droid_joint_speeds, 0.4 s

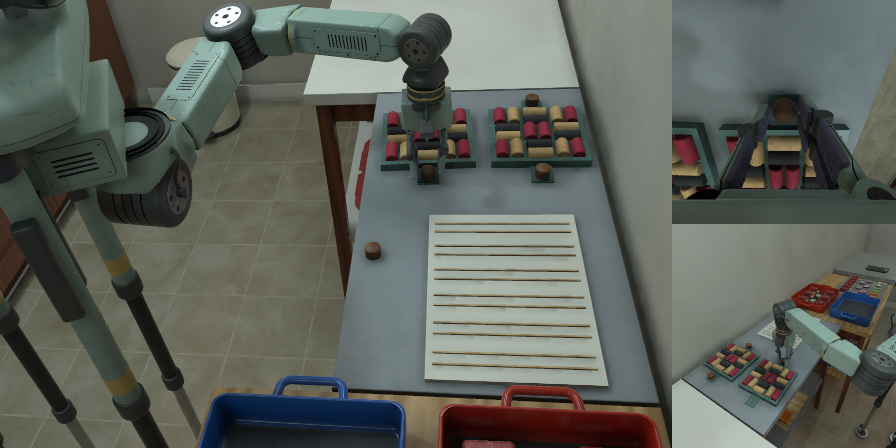R joints -62 101 83 105 78 94 65, 705 70 34, 0 0 -100, -94 33 0, 34. Torso joints 617. Base. Camera 372 -874 795, 12 74 -66, 96 -25 -11

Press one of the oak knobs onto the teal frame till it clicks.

[0.00, 0.00, 0.00, 0.00, 0.00, 0.00, 0.00, 0.83, 0.000, 0.000, 0.000, 0.000]
